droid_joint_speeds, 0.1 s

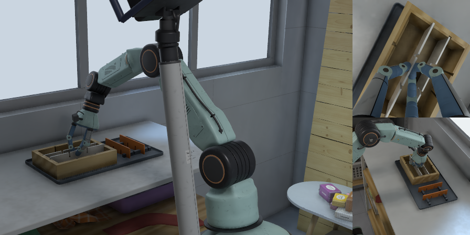R joints -2 30 76 26 65 -9, 558 122 900, -2 41 -91, 100 -2 -3, 0, tips 0 -9 146, 5 5 145, -5 5 146. Torso joints 156. Base. Camera -908 990 1515, 71 -65 -28, -67 -74 2

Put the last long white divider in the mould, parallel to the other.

[0.00, 0.04, 0.02, 0.01, -0.06, -0.03, 0.79, 0.000, 0.000, 0.000, 0.000, 0.000, 0.000, 0.000, 0.000, 0.000, 0.000, 0.000, 0.000, 0.00]
